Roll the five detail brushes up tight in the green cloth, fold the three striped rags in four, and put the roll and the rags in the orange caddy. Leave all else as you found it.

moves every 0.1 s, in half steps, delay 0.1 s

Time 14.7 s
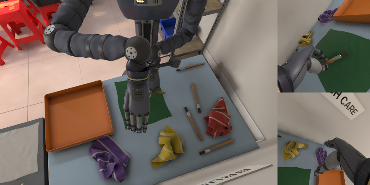C563 R499635297500600500498500400096t515488623i521606624m504606625r487607622l472604602e427605354 L505704355500600500503500600008t515466624i524444626m506442625r490458556l478459551e563677433

L467500509500462500500e459498482
L467500509500464500500e460498478
L469502509500468500500e467498476
L473506508500474500500e475496476
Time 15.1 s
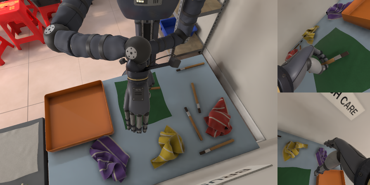C563 R499635297500600500498500400096t515488623i521606624m504606625r487607622l472604602e427605354 L498704357500600500475500597008t515466624i524444626m506442625r490458556l478459551e554677429

L483510504500480500500e484496482
L489514504500486500500e491498488
L493514503e499500487
L498512501502498500500e507500485
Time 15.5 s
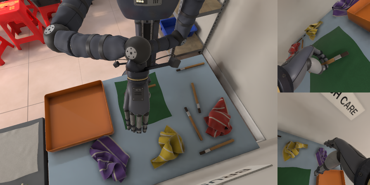C563 R499635297500600500498500400096t515488623i521606624m504606625r487607622l472604602e427605354 L494706358500600499460500592008t515466624i524444626m506442625r490458556l478459551e550676425

L500508500e509500486
L500504500e509500486
L500502500500500500500e506500491
hold
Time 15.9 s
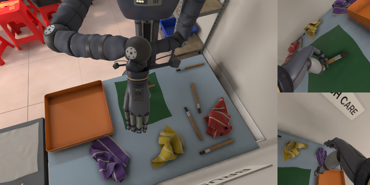C563 R499635297500600500498500400096t515488623i521606624m504606625r487607622l472604602e427605354 L493708358500600500459500591008t515466624i524444626m506442625r490458556l478459551e551676422

L500500500
hold
hold
L500502500e506500493
Le509500488
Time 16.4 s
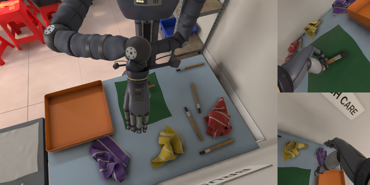C563 R499635297500600500498500400096t515488623i521606624m504606625r487607622l472604602e427605354 L493708358500600500459500591008t515466624i524444626m506442625r490458556l478459551e551676422

L500506500e512500484
L500510502500502500500e513500487
L502512500e510500492
L500510500500502500500t502488496i498508497m499506497r500499499
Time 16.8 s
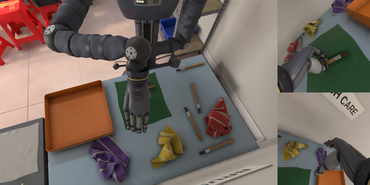C563 R499635297500600500498500400096t515488623i521606624m504606625r487607622l472604602e427605354 L493709358500600500460500592008t515466624i524444626m506442625r490458556l478459551e554676419

L500508500
L500506500500502500500
L500504500
hold
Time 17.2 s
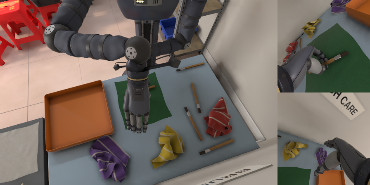C563 R499635297500600500498500400096t515488623i521606624m504606625r487607622l472604602e427605354 L493711358500600500461500592008t515467624i523444626m506442625r490457556l478459551e555676419

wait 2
L500500500t501494499i500504499m500503499
Lt500500501i500501500m500501500
Lt500501500i500498500m500498500
Lt500502500i500497500m500497500
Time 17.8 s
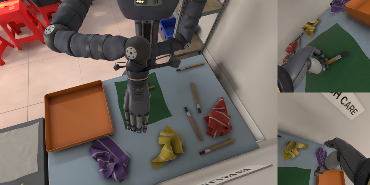C563 R499635297500600500498500400096t515488623i521606624m504606625r487607622l472604602e427605354 L493711358500600500461500592011t515468625i524444626m506442625r490457556l478459551e555676419

Lt500503499i500496500m500496500
Lt500508499i500490500m500492500r500501502l500501502
Li500489500m500491500r500503503l500501504
Lr500502506l500501503
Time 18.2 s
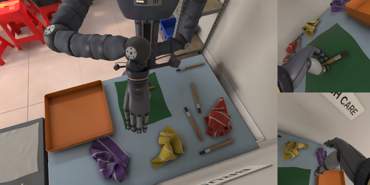C563 R499635297500600500498500400096t515488623i521606624m504606625r487607622l472604602e427605354 L493711358500600500461500592022t515473624i524436626m506436625r490458557l478459552e555676419

Lt500502500m500496500r500501504l501501505
Lr500500503l501501504
Lr500500502l501501504
Lr500500502
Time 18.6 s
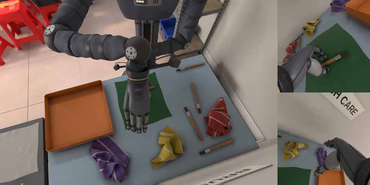C563 R499635297500600500498500400096t515488623i521606624m504606625r487607622l472604602e427605354 L493711358500600500461500592032t515477624i524430626m506430625r490460562l479461558e555676419

Lr500500502
Lr500500502l500500501
Lr500500502
Lr500500502
L500498502
L500492502
L500484500
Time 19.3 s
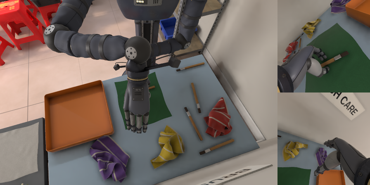C563 R499635297500600500498500400096t515488623i521606624m504606625r487607622l472604602e427605354 L493711358500600500461500592032t515477624i524430626m506430625r490460566l478461560e555676419

L502476499500502500500
L508472494500506500500
L517472490500510500500
L529476482500516500500
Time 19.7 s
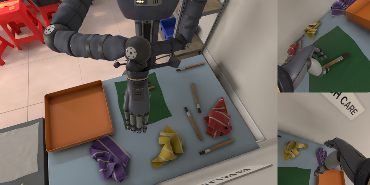C563 R499635297500600500498500400096t515488623i521606624m504606625r487607622l472604602e427605354 L494706357500600500464500593032t515477624i524430626m506430625r490460566l478461560e555676418

L538482476500524500500
L546488470500530500500
L553496465500536500500e584488474
L556500464500538500500e590482474
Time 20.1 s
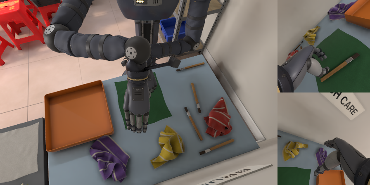C563 R499635297500600500498500400096t515488623i521606624m504606625r487607622l472604602e427605354 L503702352500600500482500598032t515477624i524430626m506430625r490460566l478461560e565675414

L558500462500538500500e589476478
L558500462500538500500e586472481
L558500462500536502500e586466481
L558500464500536502500
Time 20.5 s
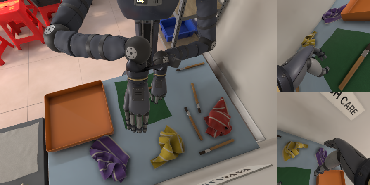C563 R499635297500600500498500400096t515488623i521606624m504606625r487607622l472604602e427605354 L515703343500600500511500599032t515477624i524430626m506430625r490460566l478461560e585671409

L558498462500538500500
L556500462500538500500
L558500462500538500500
L558500464500538500500
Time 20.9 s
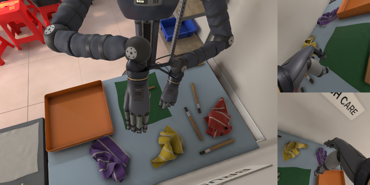C563 R499635297500600500498500400096t515488623i521606624m504606625r487607622l472604602e427605354 L528703335500600500539500592032t515477624i524430626m506430625r490460566l478461560e602661405

L558500464500536502500
L556500464501536502500
L558500462502538500500
L558498462500538500500
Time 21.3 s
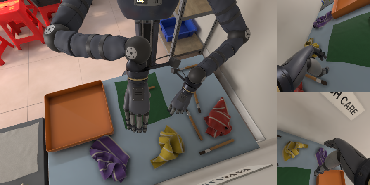C563 R499635297500600500498500400096t515488623i521606624m504606625r487607622l472604602e427605354 L540703327500600500563500578032t515477624i524430626m506430625r490460566l478461560e614650400

L558500464500538500500
L556500462500538500500
L556500462500538500500
L553500465500536502500
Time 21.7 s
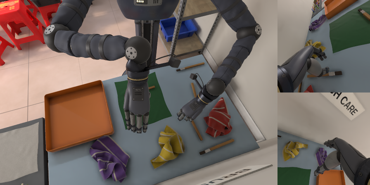C563 R499635297500600500498500400096t515488623i521606624m504606625r487607622l472604602e427605354 L553703318500600500582500557032t515477624i524430626m506430625r490460566l478461560e619641394

L548504470500532502500
L538508476500528500500
L527512482500522500500
L517514488500514500500
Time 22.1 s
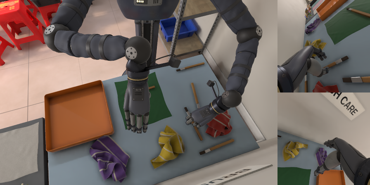C563 R499635297500600500498500400096t515488623i521606624m504606625r487607622l472604602e427605354 L563704312499600500593500537032t515477624i524430626m506430625r490460566l478461560e617639389

L510516494
L502514499
L500510500
L500506502
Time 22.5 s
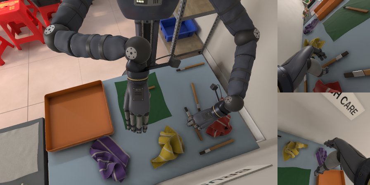C563 R499635297500600500498500400096t515488623i521606624m504606625r487607622l472604602e427605354 L565707311499600500594500533032t515477624i524430626m506430625r490460566l478461560e614640387

L500502502
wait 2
L500502500
L500506500
L498512500500502500500
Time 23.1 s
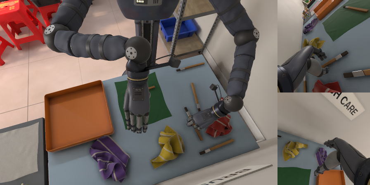C563 R499635297500600500498500400096t515488623i521606624m504606625r487607622l472604602e427605354 L565708311500600500594500533032t515477624i524430626m506430625r490460566l478461560e614640388

L498514500
L498514500
L498512500499500498500t500497500i500505499m500504500
L500508500t500496500i500506499
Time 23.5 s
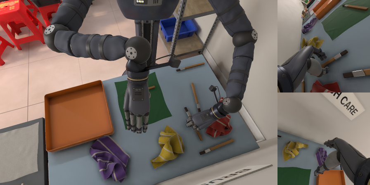C563 R499635297500600500498500400096t515488623i521606624m504606625r487607622l472604602e427605354 L564710311500600500595500532032t515477624i524430626m506430625r490460566l478461560e613642387

L500504500t500496500i500506500m500505500
Lt500496500i500504500m500505500
Lt500497500i500504500m501505500
Lt500497500i500505500m501505500
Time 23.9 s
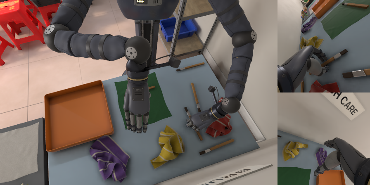C563 R499635297500600500498500400096t515488623i521606624m504606625r487607622l472604602e427605354 L564712310501600500595500533021t515472624i524436625m506435625r490460566l478461560e612642387

Lt500496500m500505500
Li500504500m500505500
Lt500496500i500505500m500505500
Lt500499500i500505500m500505500
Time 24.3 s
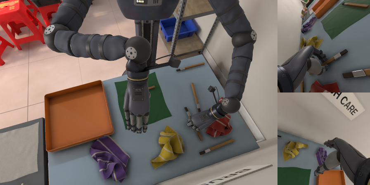C563 R499635297500600500498500400096t515488623i521606624m504606625r487607622l472604602e427605354 L564712310501600500595500533012t515468624i524441625m506441625r490460566l478461560e612642387

Li500501500m500501500
Lt501493498i499501499m499502498r500500499l500500499
Lt501487496i499503498m499503497r500500497l501500497
Lt501486496i499505498m499505497
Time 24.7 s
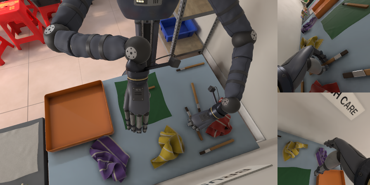C563 R499635297500600500498500400096t515488623i521606624m504606625r487607622l472604602e427605354 L564712310501600500595500533011t515469624i524443626m506443626r490460566l478461560e612642387

Li499506498r500500497
Li499507498m500506498r500500497l501500497
hold
Lr500500497
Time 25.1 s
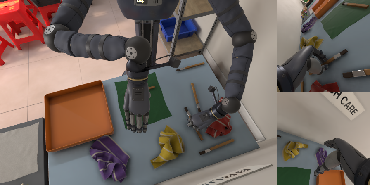C563 R499635297500600500498500400096t515488623i521606624m504606625r487607622l472604602e427605354 L564712310501600500595500533009t515467624i524443625m506443625r490460562l479461556e612642387

Lr500500497l500500498
hold
L500496500
L500492500r500499498l500499498
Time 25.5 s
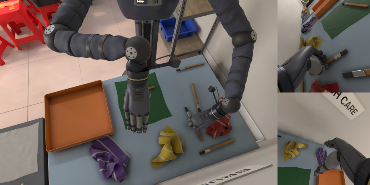C563 R499635297500600500498500400096t515488623i521606624m504606625r487607622l472604602e427605354 L564712310501600500595500533008t515467624i524443626m506443625r491460559l479461553e612642387

L500486500
L500480502
L495476505500496500500r499499499l500499499
L488474507500492500500
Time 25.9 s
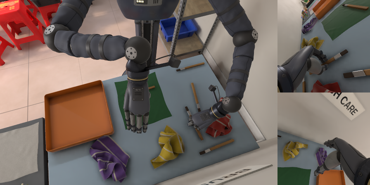C563 R499635297500600500498500400096t515488623i521606624m504606625r487607622l472604602e427605354 L564709311501600500595500533008t515467624i524443626m506443625r491459557l479460552e613641387

L478478513500486500500
L471484520500480500500r500498499l500499500
L459490525500474500500
L452496530500468500500
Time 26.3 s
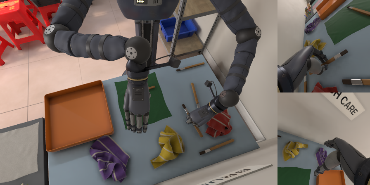C563 R499635297500600500498500400096t515488623i521606624m504606625r487607622l472604602e427605354 L560704313501600500591499542008t515467624i524443626m506443625r490458556l478459551e617640390

L445498534500466502500
L443498534500464502500
L444500536502462500500
L444500536502462500500
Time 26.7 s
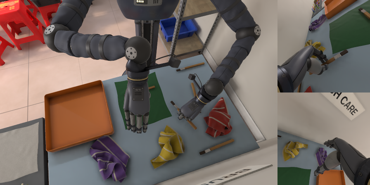C563 R499635297500600500498500400096t515488623i521606624m504606625r487607622l472604602e427605354 L549704320501600499578500563008t515467624i524443626m506443625r490457556l478458551e618642395

L443500534500462500500
L443500532500462500500
L445500533500464500500
L445500534498464500500
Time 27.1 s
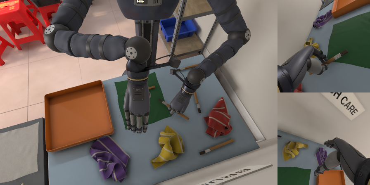C563 R499635297500600500498500400096t515488623i521606624m504606625r487607622l472604602e427605354 L536704328500600500557500582008t515467624i524443625m506443625r490457556l478458551e612651399

L445500534498462500500
L445500534500462500500e439546515
L445500533500464500500e434544511
L445500534500464500500e427544514
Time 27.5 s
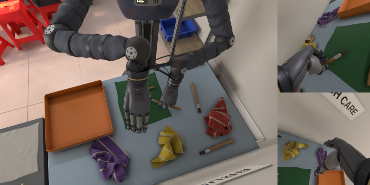C563 R499635297500600500498500400096t515488623i521606624m504606625r487607622l472604602e427605354 L525704335500600500532500595008t515467624i524443625m506443625r490457556l478458551e600661403

L445500534500462500500e420540516
L443500534500462500500e416534516
L443500534500464498500
L445500534500464498500
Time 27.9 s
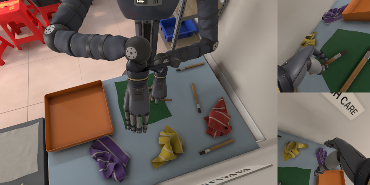C563 R499635297500600500498500400096t515488623i521606624m504606625r487607622l472604602e427605354 L512704343499600500504500600008t515467624i524443625m506443625r490457556l478458551e584670407

L447500535500464500500
L447502533500466500500
L454504528500472500500
L464508522500478500500
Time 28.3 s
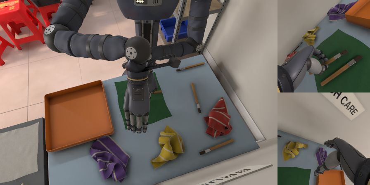C563 R499635297500600500498500400096t515488623i521606624m504606625r487607622l472604602e427605354 L501704350499600500477500597008t515467624i524443625m506443625r490457556l478458551e566675411

L476512517500484498500
L485512513500490498500
L492510506500494500500
L498510501
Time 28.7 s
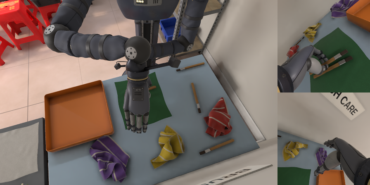C563 R499635297500600500498500400096t515488623i521606624m504606625r487607622l472604602e427605354 L495706354500600500465500594008t515467624i524443625m506443625r490457556l478458551e557675414

hold
L500504500
hold
L500500502
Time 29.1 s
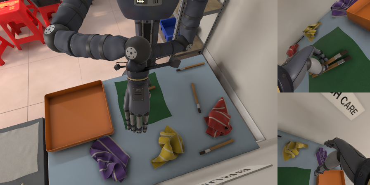C563 R499635297500600500498500400096t515488623i521606624m504606625r487607622l472604602e427605354 L494707354500600499464500593008t515467624i524443625m506443625r490457556l478458551e556675414

hold
hold
L500500500500502500500
L500502498
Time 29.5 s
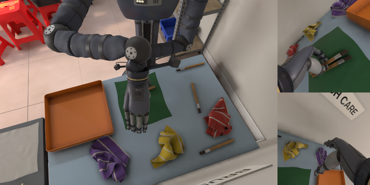C563 R499635297500600500498500400096t515488623i521606624m504606625r487607622l472604602e427605354 L494707355500600500464500593008t515467624i524443625m506443625r490457556l478458551e556675414

L500504498500504500500i498507497
L500506498500504500500
L500506498500504500500
L502506499500504500500
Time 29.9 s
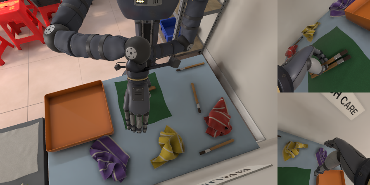C563 R499635297500600500498500400096t515488623i521606624m504606625r487607622l472604602e427605354 L494708354500600500466500594008t515467624i523444625m506443625r490457556l478458551e557675414

L502504499
Lt501491498i499505498m500504498
Lt500497499i500502499m500502499
Lt500501500i500499500m500499500
